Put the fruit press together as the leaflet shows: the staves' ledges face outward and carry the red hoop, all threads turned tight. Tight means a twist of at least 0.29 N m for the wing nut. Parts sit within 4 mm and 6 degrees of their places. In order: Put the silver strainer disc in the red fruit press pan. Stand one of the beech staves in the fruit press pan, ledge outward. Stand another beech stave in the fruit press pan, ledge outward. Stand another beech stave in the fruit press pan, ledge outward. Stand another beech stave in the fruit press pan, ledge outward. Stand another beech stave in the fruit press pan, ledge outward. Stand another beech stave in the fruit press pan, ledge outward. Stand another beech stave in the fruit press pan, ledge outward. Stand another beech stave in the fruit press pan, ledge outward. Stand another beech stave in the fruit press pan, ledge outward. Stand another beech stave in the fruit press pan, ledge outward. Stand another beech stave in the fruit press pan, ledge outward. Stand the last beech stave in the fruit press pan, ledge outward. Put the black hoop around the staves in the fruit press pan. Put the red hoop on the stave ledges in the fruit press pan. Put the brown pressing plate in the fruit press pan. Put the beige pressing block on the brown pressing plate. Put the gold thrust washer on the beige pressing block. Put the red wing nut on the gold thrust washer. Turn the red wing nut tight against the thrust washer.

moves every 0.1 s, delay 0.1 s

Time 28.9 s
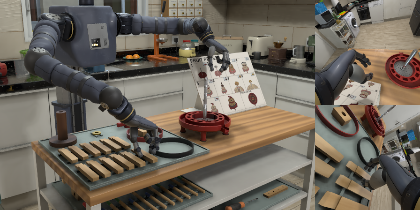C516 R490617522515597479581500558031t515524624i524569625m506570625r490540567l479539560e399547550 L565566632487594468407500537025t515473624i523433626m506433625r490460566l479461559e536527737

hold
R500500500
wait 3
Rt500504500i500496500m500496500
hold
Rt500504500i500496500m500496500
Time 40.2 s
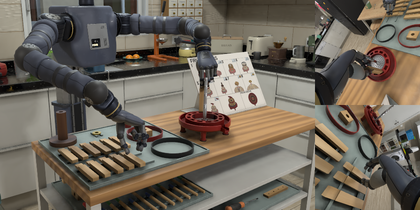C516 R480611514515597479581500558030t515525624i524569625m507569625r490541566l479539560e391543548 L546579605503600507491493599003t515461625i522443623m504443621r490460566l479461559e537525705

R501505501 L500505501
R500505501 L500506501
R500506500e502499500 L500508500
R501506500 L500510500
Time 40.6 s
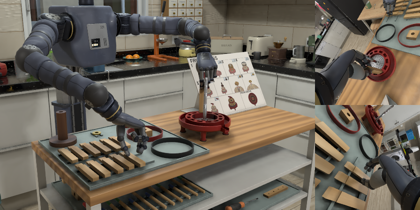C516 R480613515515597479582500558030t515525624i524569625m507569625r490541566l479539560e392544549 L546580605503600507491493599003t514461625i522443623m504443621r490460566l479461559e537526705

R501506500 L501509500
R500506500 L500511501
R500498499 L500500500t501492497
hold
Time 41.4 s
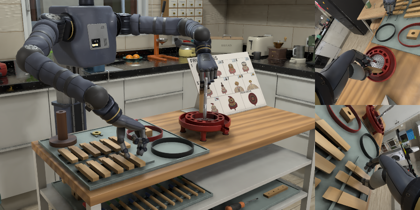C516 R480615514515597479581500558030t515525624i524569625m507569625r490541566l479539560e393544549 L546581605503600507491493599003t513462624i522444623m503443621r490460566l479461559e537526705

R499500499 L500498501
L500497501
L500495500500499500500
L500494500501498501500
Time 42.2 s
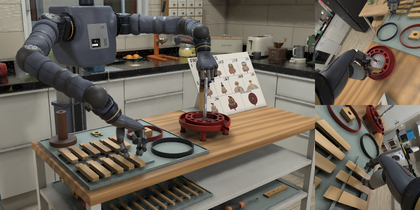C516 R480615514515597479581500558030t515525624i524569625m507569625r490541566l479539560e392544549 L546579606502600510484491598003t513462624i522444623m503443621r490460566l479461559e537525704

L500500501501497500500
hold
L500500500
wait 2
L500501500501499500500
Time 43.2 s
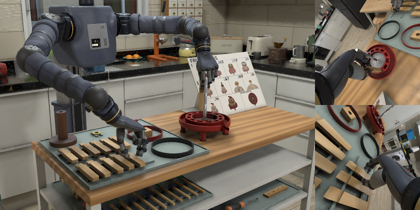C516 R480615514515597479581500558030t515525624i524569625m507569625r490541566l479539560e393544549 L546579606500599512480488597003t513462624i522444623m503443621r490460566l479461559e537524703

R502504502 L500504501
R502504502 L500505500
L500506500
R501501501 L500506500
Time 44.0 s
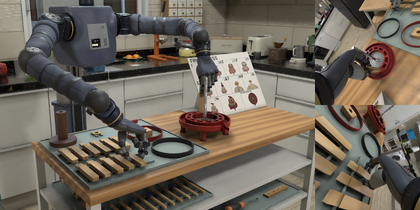C516 R481618515515597479582500558030t515525624i524569625m507569625r490541566l479539560e394546549 L546584606500599513480487597003t513462624i522444623m503443621r490460566l479461559e536527702

L500505500
L500506500
L499505500
L500504501
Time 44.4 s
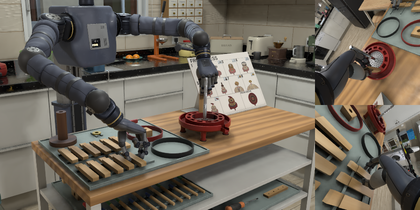C516 R481618515515597479581500558030t515525624i524569625m507569625r490541566l479539560e394546549 L547586606500599513480487597003t513462624i522444623m503443621r490460566l479461559e536528702

L500503501
hold
hold
Rt500504500i500495500m500496500 Lt500495498i500502499m500502499
Lt501500500i500500501m500501500
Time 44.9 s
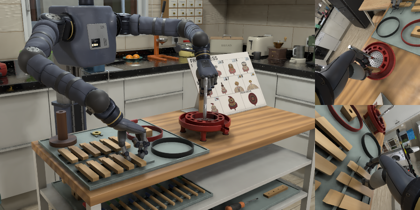C516 R481618515515597479581500558030t515525624i524569625m507569625r490541566l479539560e394546549 L546587606501599513480487597003t513462624i522444623m503443621r490460566l479461559e536528702

Rt500504500i500495500m500496500 Lt500502500i500498500m500498500
Rt500504500i500495500m500495500 Lt500503500i500497500m500497500
Ri500495500 Lt500504500i500496500m500496501
Rt500499500i499500500m500498500 Lt500511500i500492501m500492502
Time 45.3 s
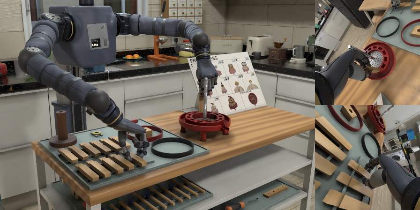C516 R481618515515597479581500558021t515529624i524564625m507564625r490541566l479539560e394546549 L546587606500599513480487597007t513464624i522442623m503442621r490460566l479461559e536528702

Rt500505499i499498499 Lt501511500i501491502m501490503
Rt501511497i499496498m499497498r500500497l500500498 Lt502507500m502492503
Rt501515496i499493498m499495498l501500497 Li501498501m502497502
Rm499495497 Lt501499500m502501501
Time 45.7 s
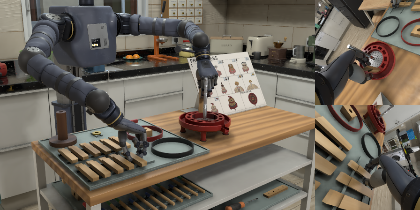C516 R481618515515597479581500558019t515529624i523563625m507563625r490541565l479539559e394546549 L546587606500599513480487597027t514475624i523433625m504432624r490460566l479461559e536528702

R500497500i499493498m500494498r500500497l501501497 L500497500
R500492500 L500494500
R500484502500499501500t501513496r500500497l500500498 L500486500e501489499
R500475506501498502500r500500497l500500498e496486496 L500477501
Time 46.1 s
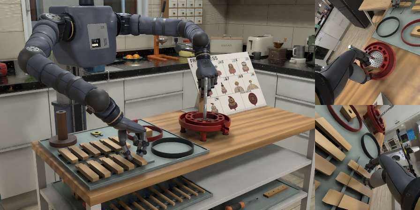C516 R481615515515597479581500558018t515530624i523562625m506563625r490541561l479540555e393544549 L546586606500599513480487597026t515474624i523433625m506433625r490460566l479461559e536526702

R501468514502496504500e498480496 L500465501
R502463525504493507500r500501497l500501498e501479497 L499453500
R502463534506490510500e507481497 L494453501501503500500
R503462537506489511500e510480498 L487457501502508499500
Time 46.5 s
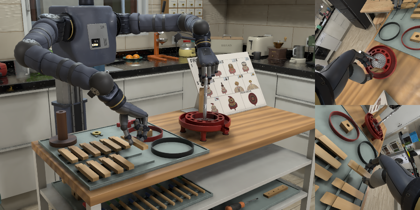C516 R482601523509598484576503565018t515530624i523562625m506563625r491541558l479540553e393536547 L546569606501599513480487597026t515474624i523433625m506433625r490460566l479461559e536517703

R504464540507489511500r499501499l500501499 L476467501505515497500e497486494
R504467542507488512500 L465479502507523495500
R504472545507488512500 L457489503508528494500
R504477549507489512500 L453492503509529493500
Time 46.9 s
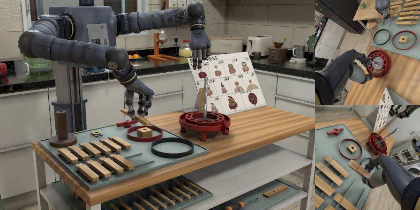C516 R482588539496600493565508576018t515530624i523562625m506563625r490542557l478541552e398531547 L537557607509598518501481598026t515474624i523433625m506433625r490460566l479461559e535513700

R504481552507489512500e522492504 L453492504509530493500
R504483552507488511500e526492505 L453492504509530493500
R505484552507488511500e527494507 L453492504509530494500
R505484552507488512500e530495509 L452493505509530494500
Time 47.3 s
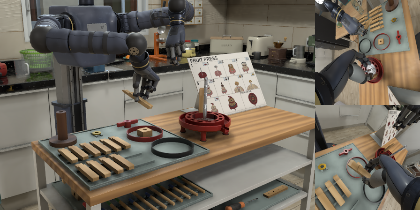C516 R484579561480598501549510587018t515530624i523562625m506563625r490542557l478541552e407527548 L517553608529593522540467585026t515474624i523433625m506433625r490460566l479461559e533508694

R504484552507488512500e532497511 L453493505509530494500
R504484553507489512500e531496512 L453493505509530494500
R504484553507489511500 L453492505508529493500e482487473
R504484552506489511500 L453493506509529493500
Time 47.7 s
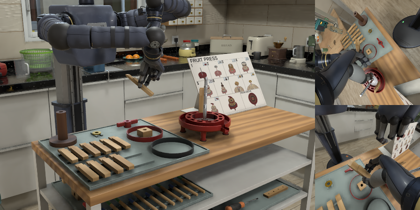C516 R485572584462592505531507595018t515530624i523562625m506563625r490542557l478541552e421525553 L497550610547586516569452554026t515474624i523433625m506433625r490460566l479461559e527503683

R504484550506489511500 L454491506509530494500
R503488547506490510500 L454494506509530494500
R503490536505493508500 L462496505507525494500
R501493521503495505500 L474501504506519496500e483491484
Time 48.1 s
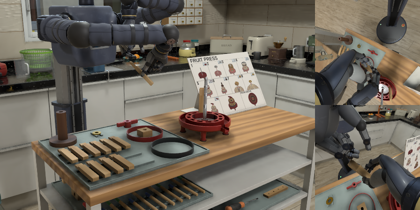C516 R486565606447585505514502599018t515530624i523562625m506563625r490542557l478541552e436525561 L477546613561579502579439512026t515474624i523433625m506433625r490460566l479461559e518498671

R500497510 L489507501504513498500e490489494
L503513500502506499500e498494501
L511514499
L513513499
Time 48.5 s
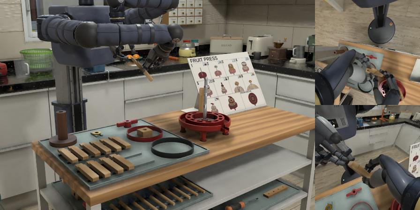C516 R486563612443582505509500600018t515530624i523562625m506563625r490542557l478541552e440525564 L471549613564576494576435492026t515474624i523433625m506433625r490460566l479461559e513495667

L509510499
L504505500
hold
L500500500
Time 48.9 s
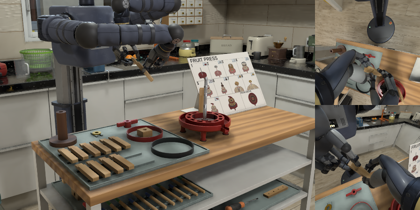C516 R487563612443582505510500600018t515530624i523562625m506563625r490542557l478541552e440525564 L475553613564577494576436492026t515474624i523433625m506433625r490460566l479461559e515497668

L500500500
hold
hold
Lt500494500i499503500m498503500
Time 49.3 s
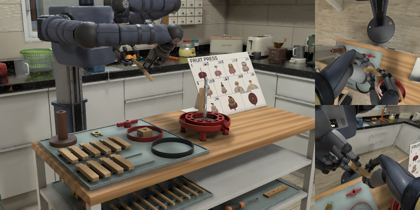C516 R487563612443582505510500600018t515530624i523562625m506563625r490542557l478541552e440525564 L475553613564577494576436492026t515474624i523433625m506433625r490460566l479461559e515498668

Rm500493497r500501499l500501499 Li498506498m498506497
Lt500493500i499506498m499506498
Lt501493499i499506498m499506497
Lt501492499i500505499m500505498
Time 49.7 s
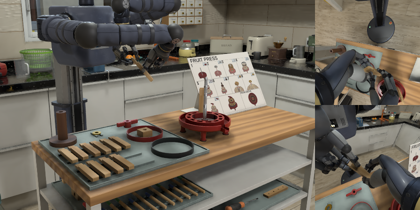C516 R487563612443582505510500600018t515530624i523562625m507563625r490543556l478542551e440525564 L475553613564576494576436492015t515468625i522438624m504438623r490460566l479461559e515498668

Lt501492499i499504499m500505498
Lt501493500i500505499m500505499
Lt501492499m500504499
Lt500490497i500506498m500504498
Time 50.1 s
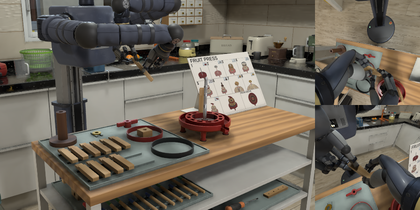C516 R487563612443582505510500600018t515530624i523562625m507563625r490543556l478542551e440525564 L475553613564576494576436492005t516462625i522442623m504443621r490460566l479461559e515497668

Lt500488496m500504498
Lt500487496
Lt499487496i499505498
R500499500t501510498i499495499m499495498 Lt499486495
R500498500t500503499i500498499m500498499 L500499500
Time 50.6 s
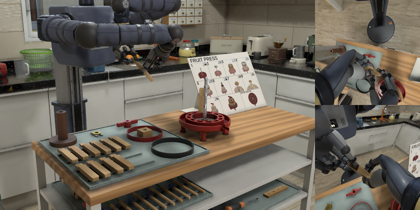C516 R487563612443582505510500600018t515530624i523562625m507563625r490543556l478542551e440525564 L475553613564576494576436492004t515461625i522443623m504443621r490460566l479461559e515497668

R500497500t500499500i500501500m500501500 L500498500
Rt500498500i500502500m500502500 L500498500
R500498500t500497500i500504500m500504500 L500498501
R501497500t500497500i500504500m500504500
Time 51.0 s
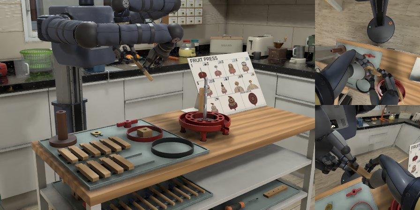C516 R487563612443582505510500600022t515528624i523564625m507564625r490543556l478542551e440525564 L475553613564576494576436492003t515461625i521442623m504442621r490460566l479461559e515497668

R503495500i500504500m500504500r500499501l500499501
R508491499r500499502l501498504
R512487495500501499500t500499500i500502500r500498506l500499503
R512490484498503497500r500499504l501498505 L500500500
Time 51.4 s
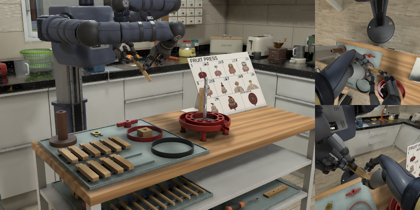C516 R489559611443582506510500600028t515525624i523568625m507569625r490542557l478541553e441524565 L475552613564576494576436492003t515461625i521442623m504443621r490460566l479461559e515497668

R510496470496506494500l500500503 L501500500
R506505456495509492500r500498503l500500503e484493487 L508499499499497502500
R503511446494511490500r500498503l500500502e478494483 L518497498498492504500
R503514443494511488500r500499503 L534494498496486507500e519504523
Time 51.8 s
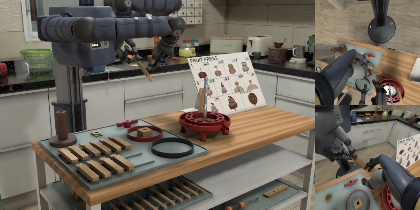C516 R493560596452588506521505598029t515525624i523569625m507569625r490540562l478540557e438521563 L478552613563578495578437496003t515461625i521442623m504443621r490460566l479461559e516498669

R504515444494511488500r500500502 L549492499494480509500e525505532
R502516445493512488500l501500501 L559492499493477511500e525509536
R498518446493512489500r500501502 L561492499493476512500e521512534
R493518446493511489500 L561491499493476512500e517510531
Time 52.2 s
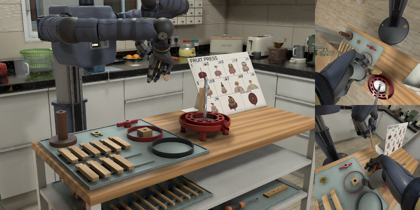C516 R494567571469595504539508592029t515525624i523569625m507569625r490539565l478540558e427521556 L499550612550586506583450525003t515461625i521442623m504443621r490460566l479461559e526501682

R489520445493511488500l500499501 L559492498493476511500
R487520446493511488500 L560495498493476511500
R487520447493512488500 L561496499493475511500
R488520447493512488500 L561498500493475512500
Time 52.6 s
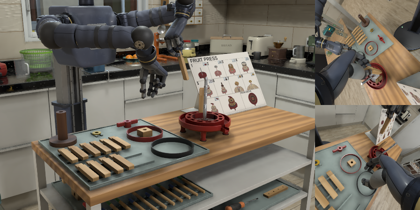C516 R490575547486599498556509583029t515525624i523569625m507569625r490540566l478539560e414524550 L525547611530595511574469559003t515461625i521442623m504443621r490460566l479461559e532506694

R487521448493511489500 L561499500493476511500e504509509
R482522451493511489500 L558502500493477510500e503508504
R476524454493512488500 L551507499494479509500e502510499
R470526458493511488500 L535519498495485507500e502514499
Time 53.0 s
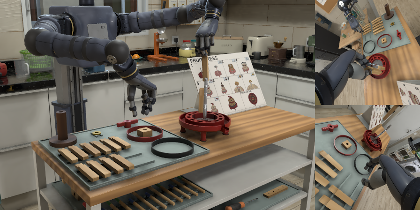C516 R484585525502599489571506571029t515525624i523569625m507569625r490540566l478539560e401529547 L550547611509599509552488585003t515461625i521442623m504443621r490460566l479461559e534511698

R468526464494510489500 L518531496497492504500
R474527474496508492500 L507541495499496501500
R484528483497505495500 L500545494
R493529492498503498500 L497541493
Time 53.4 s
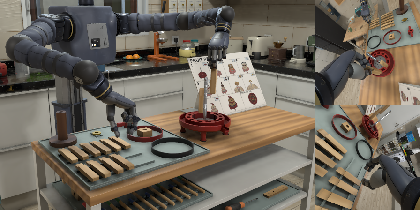C516 R472597510514597480580501560029t515525624i523569625m507569625r490540566l478539560e386535547 L557562609502600506541493591003t515461625i521442623m504443621r490460566l479461559e535519697

R499528498 L496534491
R501522501e505507501 L495524490
R500515501e503504501 L495515491e497505492
R499506500e500502501 L497507494e497500494
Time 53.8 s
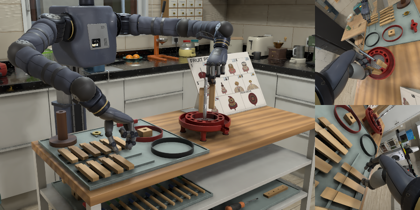C516 R472608509515597479581500559029t515525624i523569625m507569625r490540566l478539560e386540548 L556575605502600506542493591003t515461625i521442623m504443621r490460566l479461559e534527694

R499502500 L498503498
hold
hold
L500500500
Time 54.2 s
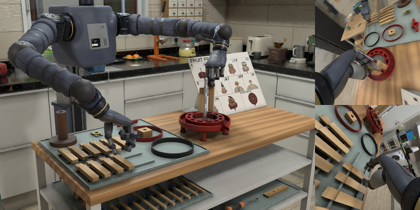C516 R471609509515597479581500558029t515525624i523569625m507569625r490540566l478539560e387541548 L555577604503600506542493591003t515461625i521442623m504443621r490460566l479461559e534527693

hold
hold
hold
R500500501
R500501501 L499500501500501500500
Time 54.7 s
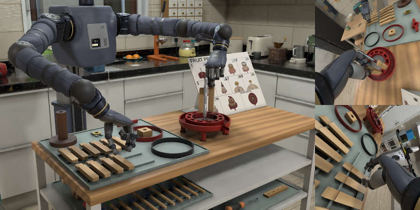C516 R471609509515597479581500559029t515525624i523569625m507569625r490540566l478539560e387541548 L555577604503600506542493591003t515461625i521442623m504443621r490460566l479461559e534527693

R500503501 L497501501499502500500
R501505500 L496502501499503500500
R501506501 L497503501
R501505501 L499504501500501501500
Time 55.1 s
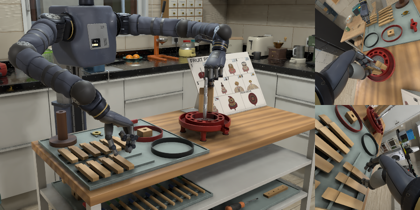C516 R472610509515597479581500558029t515525624i523569625m507569625r490540566l478539560e387541548 L554577604503600505544494590003t515461625i521442623m504443621r490460566l479461559e534528694

R501505501 L500505501
R501505500500500499500 L500505500
R500506500 L500505500
R499506500 L500505500
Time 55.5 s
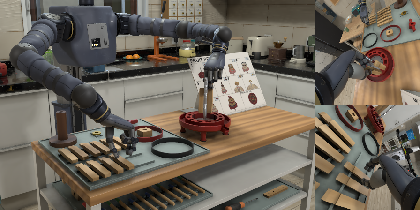C516 R472613510515597479581500559029t515525624i523569625m507569625r490540566l478539560e388543548 L554580604502600505545495589003t515461625i521442623m504443621r490460566l479461559e534529693

R499505501 L500505500
R500505501 L500506500
R501505501 L499506501
R501505501 L499505501
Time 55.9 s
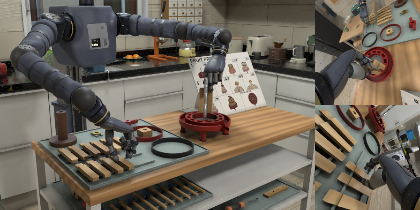C516 R472615510515597479581500558029t515525624i523569625m507569625r490540566l478539560e388544549 L554582604502600505545495589003t515461625i521442623m504443621r490460566l479461559e534530693

R502505501 L500505500
R502505501 L500505500
R502503501 L500505500
R501501501
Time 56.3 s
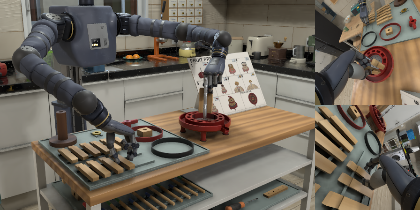C516 R473618510515597479581500559030t515525624i523569625m507569625r490540566l478539560e390545549 L554585604502600505545495589003t515461625i521442623m504443621r490460566l479461559e534532693

L500503501
hold
hold
Rt500504500i500496500m500496500 Lt499497499i500504499m500503499
Lt500499500i500501500m500501500
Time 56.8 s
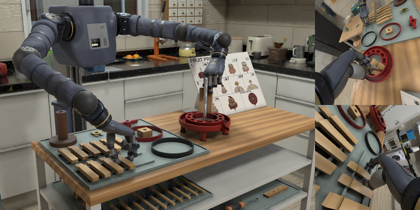C516 R473618510515597479581500559030t515525624i523569625m507569625r490540566l478539560e390545549 L554585604502600505545495589003t515461625i521442623m504443621r490460566l479461559e534532693

Rt500504500i500495500m500495500 Lt500501500i500499500m500499500
Rt500504500i500495500m500495500 Lt500501499i500497500m500497500
Rt500504500i500495500m500495500 Lt500502499i500496500m500496500
Rt500499500i500495500m500501500 Lt500504499i500496500m500495500
